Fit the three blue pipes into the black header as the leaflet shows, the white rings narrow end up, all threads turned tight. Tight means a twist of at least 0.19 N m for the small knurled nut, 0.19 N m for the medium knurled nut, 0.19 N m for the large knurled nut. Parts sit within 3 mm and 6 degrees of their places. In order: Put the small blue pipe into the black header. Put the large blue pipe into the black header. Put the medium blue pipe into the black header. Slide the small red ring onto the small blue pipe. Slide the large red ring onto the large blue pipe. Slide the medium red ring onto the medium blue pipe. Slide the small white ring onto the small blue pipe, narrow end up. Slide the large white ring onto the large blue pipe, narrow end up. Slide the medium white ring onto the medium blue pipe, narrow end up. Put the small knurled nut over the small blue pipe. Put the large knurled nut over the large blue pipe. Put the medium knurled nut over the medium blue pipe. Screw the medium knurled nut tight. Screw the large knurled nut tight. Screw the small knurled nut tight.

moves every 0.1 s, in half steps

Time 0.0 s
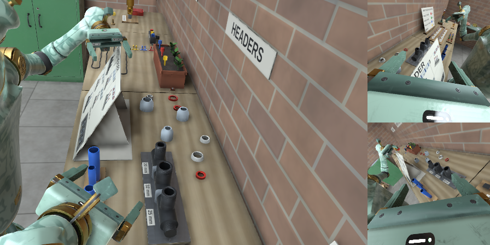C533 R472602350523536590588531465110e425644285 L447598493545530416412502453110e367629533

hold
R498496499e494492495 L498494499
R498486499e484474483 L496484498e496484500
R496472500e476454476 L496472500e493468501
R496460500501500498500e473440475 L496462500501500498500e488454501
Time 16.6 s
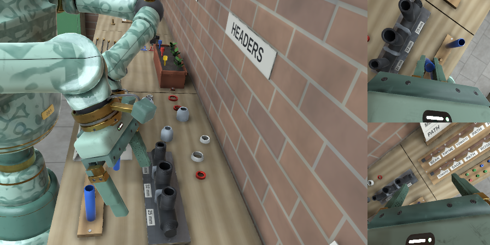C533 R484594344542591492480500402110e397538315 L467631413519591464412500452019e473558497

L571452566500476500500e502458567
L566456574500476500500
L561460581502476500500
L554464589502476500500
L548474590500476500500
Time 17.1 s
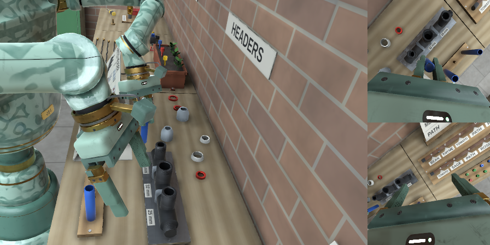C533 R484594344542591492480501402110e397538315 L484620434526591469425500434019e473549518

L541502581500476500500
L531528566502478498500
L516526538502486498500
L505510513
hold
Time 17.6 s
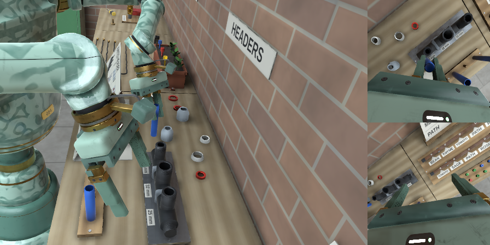C533 R484594344542591492480500402110e397538315 L489624446531591473434500425019e470551529

L498500500
hold
L504502496
L525508479
L541518462
L534524468
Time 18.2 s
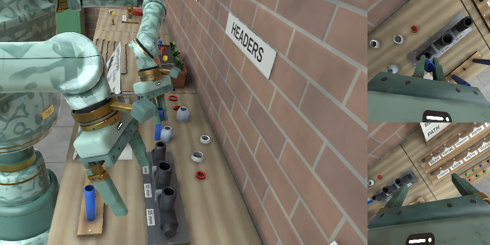C533 R484594344542591492480500402110e397538315 L494626442531591473433500425019e472552524

L514528485498498500500
L502534498e503518492
L498544502
L498546500
L500538500
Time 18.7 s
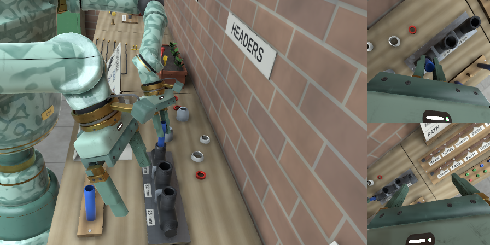C533 R484594344542591492480500402110e397539315 L496636440531591473434500425019e472558521

L498522500
L498508500
hold
hold
L498506500500500502529
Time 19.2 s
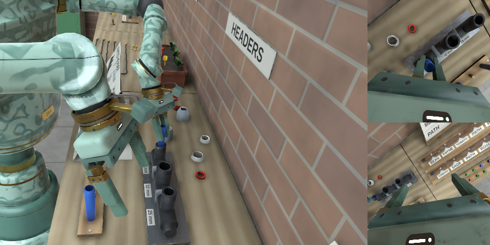C533 R484594344542591492480500402110e397539315 L496638440531591473434500425019e472560521

hold
hold
hold
L500492500500500500511
L500464496500502500500
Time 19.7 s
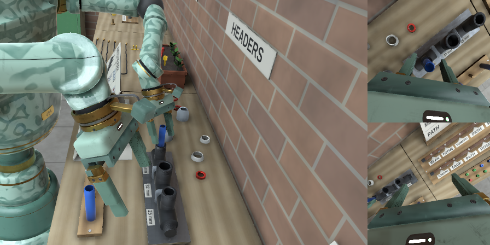C533 R484594344542591492480500402110e397539315 L496638440530591473434500425059e473560521

L499434490500506500500
L487420474502514500500
L466426460502520502500
L439444453502524502500
L415464454502524500500e502468464
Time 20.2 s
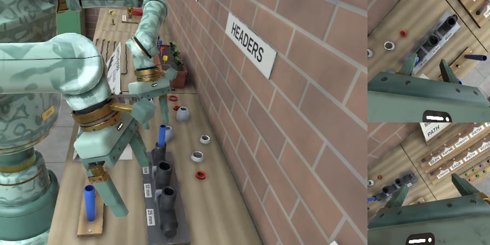C533 R484594344542591492480500402110e397539315 L489621432526592470425500434059e473550518

L402480457502524500500
L400492460502524502500
L399514466502524502500
L402534473502526502500
L410554480502524502500
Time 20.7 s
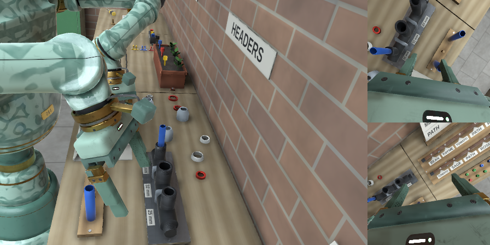C533 R484594344542591492480500402110e397538315 L464622422518593467412501453059e474549506

L419566487502522502500
L428568492502522502500
L440562495502518502500
L464538498500510500500
L486514500500504500500
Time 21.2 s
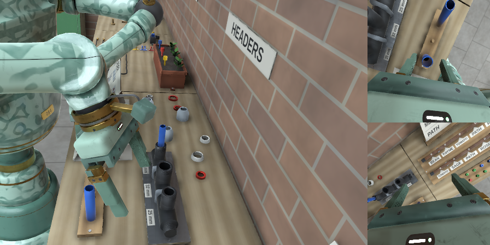C533 R484594344542591492480500402110e397538315 L447638420512593466405500468059e473559497

L498500502
hold
hold
hold
L500518500e499506494
L502536500
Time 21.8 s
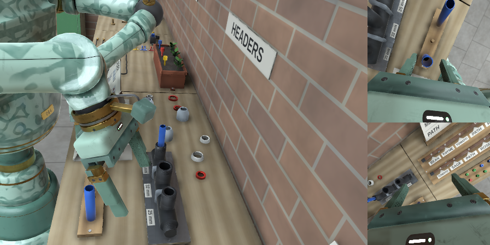C533 R484594344542591492480500402110e397538315 L447639420511593466405500468059e473560497

L500546498
L500544498
L500540500
L500536502
L500522500
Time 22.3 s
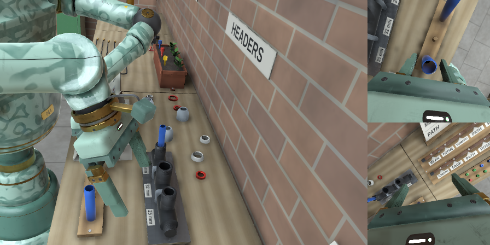C533 R484594344542591492480500402110e397538315 L447650420511593466405500468059e472568496

hold
hold
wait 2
L500498502500500500462
hold
hold
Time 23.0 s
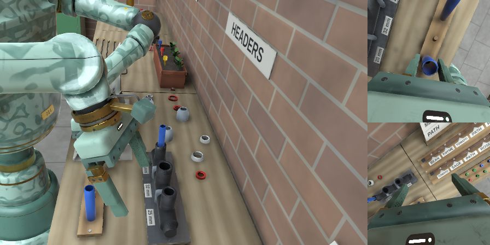C533 R484594344542591492480500402110e397538315 L447651420511593466405500468031e472569496

hold
L500494500500500500490
L500468500500500500490
L508442501500498500500
L536438498500492500500
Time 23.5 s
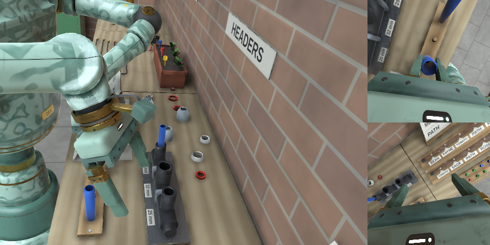C533 R484594344542591492480500402110e397538315 L448645420511593466405500468031e473564497

L569446498500486500500e505454523
L589456498500482500500e505460527
L593458500500480500500
L592460506500480500500
L591460512500480500500
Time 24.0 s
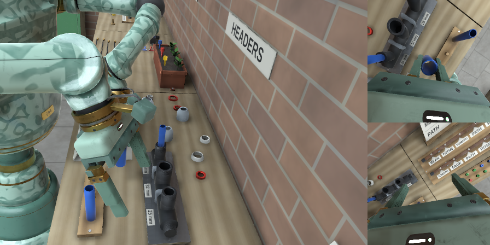C533 R484594344542591492480500402110e397539315 L469633420516593468411499453031e474555503

L590460520500480498500
L586462526500480498500
L579466515500482500500
L568474500500484500500
L541486495500490500500
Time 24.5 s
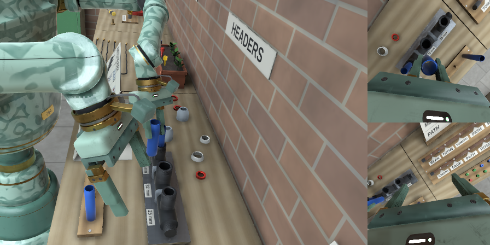C533 R484594344542591492480500402110e397539315 L489625424521594471420499440031e474551508

L514494498
L500498500500498498500
hold
hold
L516506480
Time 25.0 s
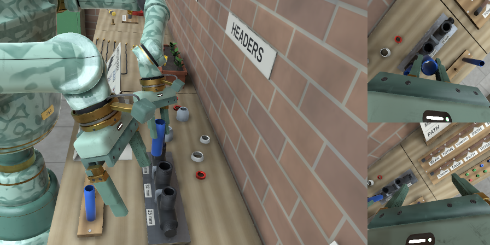C533 R484594344542591492480500402110e397539315 L493624423523593472422500437031e474551507

L533512459
L533518457
L524520468
L514524485
L504528496
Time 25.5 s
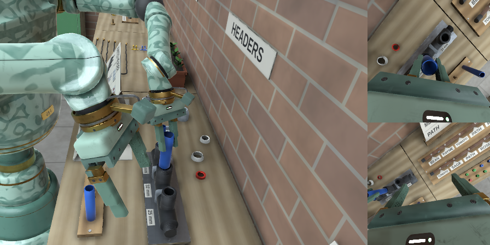C533 R484594344542591492480500402110e397539315 L500629415522594473422500437031e474556498

L498536500
L498540500
L500536500
L498530500
L498516500
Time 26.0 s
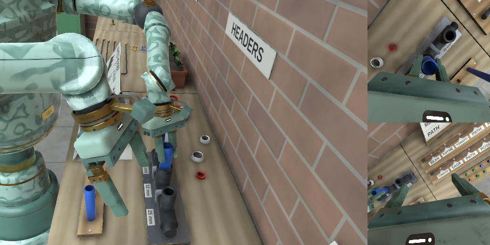C533 R484594344542591492480500402110e397539315 L500638415522593472422500438031e473562497

L498506500
hold
hold
L500504500498500502529
hold
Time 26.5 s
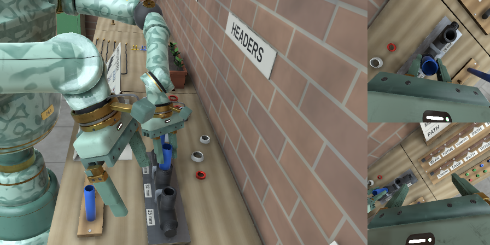C533 R484594344542591492480500402110e397539315 L500638415523593472422500438052e473562497

hold
hold
L500478500500502500500
L500444496500504500500
L494418485498510498500
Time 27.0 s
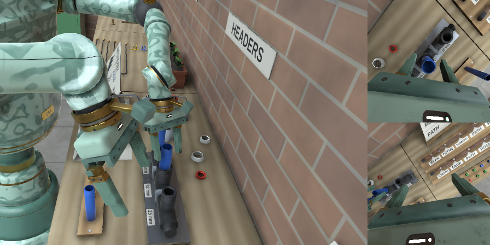C533 R484594344542591492480500402110e397539315 L500631414522593471421500439060e473559497

L475414473494518497500
L445432468492524497500e498454498
L413460468494524497500e498470498
L395482468494522497500e497484488
L389496465494522497500e498498482
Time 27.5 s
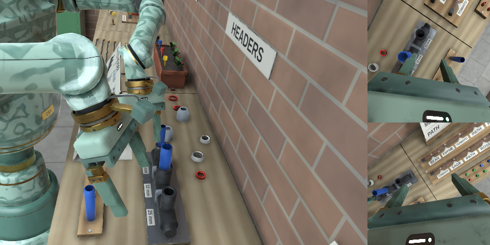C533 R484594344542591492480500402110e397539315 L481619406518591462410499456060e473550497

L394508456492524497500e496508467
L401528446494526499500
L416542438494526499492
L429558432492524497500
L443564431492522497500
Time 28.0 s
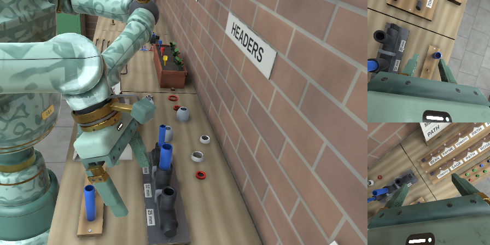C533 R484594344542591492480500402110e397538315 L459630390511588454403500477052e471557484

L453562436494520497500
L467546454494514497500
L484522478496506500500
hold
hold
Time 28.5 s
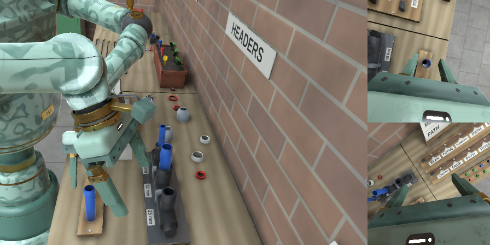C533 R484594344542591492480500402110e397538315 L453637382507587450401500485052e467566475

L500500500
L500510498
L502528498
L502540500
L502544500
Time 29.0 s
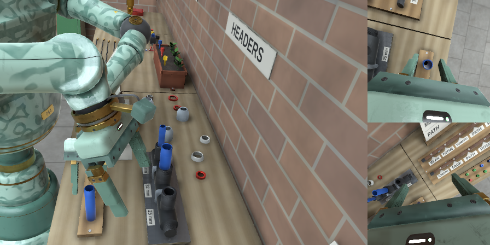C533 R484594344542591492480500402110e397538315 L454644382507587450401500485052e466569475

L502542500
L500540500
L500530502
L500514502
hold
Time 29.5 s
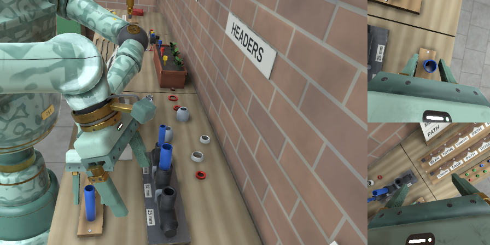C533 R484594344542591492480500402110e397538315 L454651382507587450401500485052e465575474

hold
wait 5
L498498500500500500462
hold
hold
L500498502
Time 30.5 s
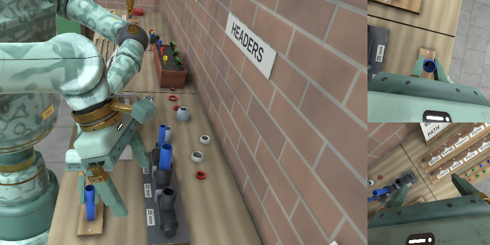C533 R484594344542591492480500402110e397538315 L454651382507587450401500485024e465575474

L500482502500500500490
L502452502500500500490
L521436506500494500500
L551440516500482500500e518454520
L576448525500474500500
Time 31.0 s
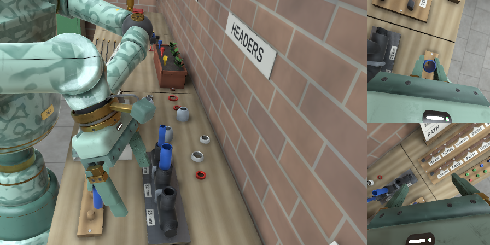C533 R484594344542591492480500402110e397539315 L461639384511586451403500477024e468567477

L585454530500472500500
L587454530500470500500
L585454530500470500500
L587456530502470500500
L587458532502470500500
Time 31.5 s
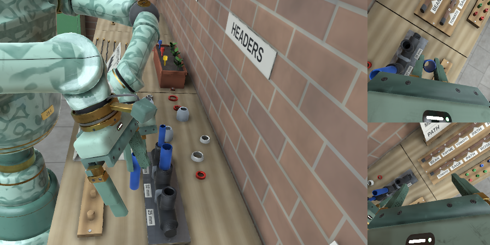C533 R484594344542591492480500402110e397539315 L481628391522587455411499454024e471560485

L585466532500470498500
L579480529500472498500
L560490521500480500500
L529496509
hold
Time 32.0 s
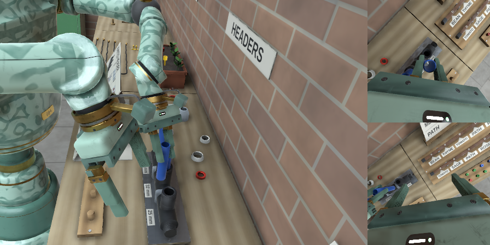C533 R484594344542591492480500402110e397539315 L499623397531587461422499438024e472557488

L498500500500500498500
hold
hold
L514506479
L531512461
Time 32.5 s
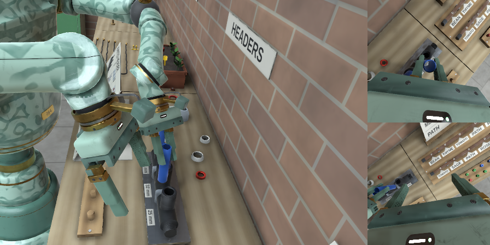C533 R484594344542591492480500402110e397539315 L501624395531587461422500438024e472558486

L533518461
L521522474
L509526489
L504530498
L500536500
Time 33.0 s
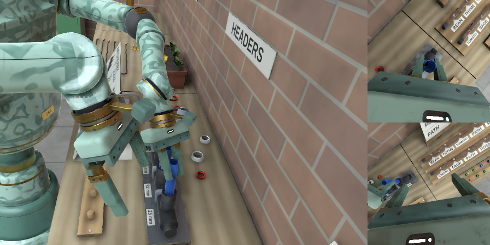C533 R484594344542591492480500402110e397539315 L505631390531586461422500438024e469564479

L498538500
L498536500
L498528502
L498516502
hold
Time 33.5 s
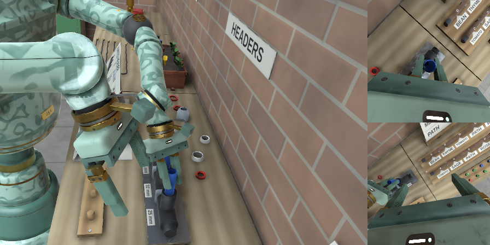C533 R484594344542590492480500402110e397539315 L505637390532586461422501438024e468568478

hold
hold
L500506502500500502529
hold
L500500500
hold
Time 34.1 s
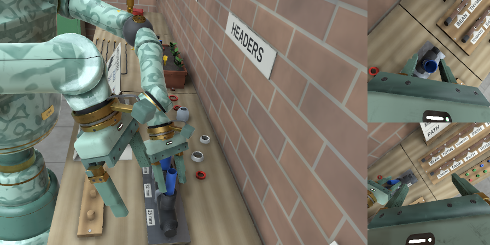C533 R484594344542591492480500402110e397539315 L505638390531587461422500438053e468569478

L498478502500500500508
L496446502500498500500
L500422514500494500500
L512420536502490502500
L531440560502488502500
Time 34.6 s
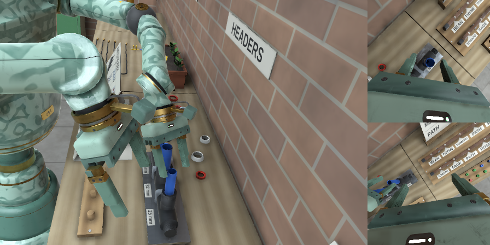C533 R484594344542591492480501402110e397539315 L505625393533587462424500435061e470560482

L552466576502486502500
L565494586502486502500
L564516588502486502500
L555542583502486502500
L544564573502486500500
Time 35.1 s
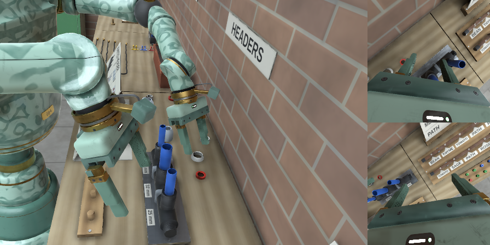C533 R484594344542591492480500402110e397539315 L520625414535588468433499426061e473559497

L535584564502486500500
L530592558502486500500e496546518
L526594557502486502500e492548515
L524592555502486502500e488552513
L522588553500488500500e489552507
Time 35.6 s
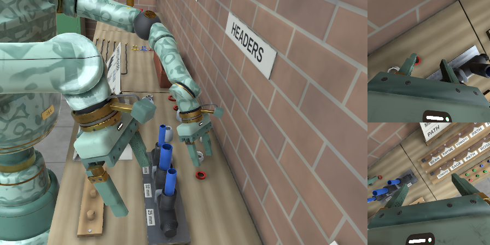C533 R484594344542591492480500402110e397538315 L528648430537589474443500418061e472572502

L521584549500488500500
L516560536502492500500
L506530519502496500500
hold
hold
